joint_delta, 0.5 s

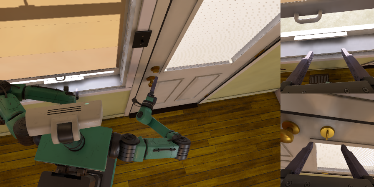R joints 37 78 -91 107 -62 -65 -130, 502 -317 1001, 99 -16 2, -1 3 100, 80. L joints 69 56 -101 138 -163 93 108, 374 173 912, 66 25 -71, 34 -94 0, 80. Torso joints 817. Camera -44 -138 2117, 38 -8 -92, 14 -98 15

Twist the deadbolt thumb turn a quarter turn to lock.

R489518495514487486511500
